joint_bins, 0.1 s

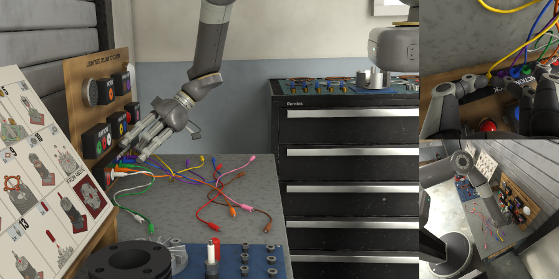R joints -11 75 -36 92 -37 -70 2, 754 -49 66, 60 39 -70, -21 92 33, 2, tips 0 -14 159, 30 95 176, 0 11 161, -30 94 176. Torso joints 904. Base. Camera 274 1131 411, 22 -94 -24, -97 -22 -3

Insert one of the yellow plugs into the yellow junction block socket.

128 128 128 128 128 128 128 0 128 128 128 128 128 128 128 128 128 128 128 128 128 128 128 128
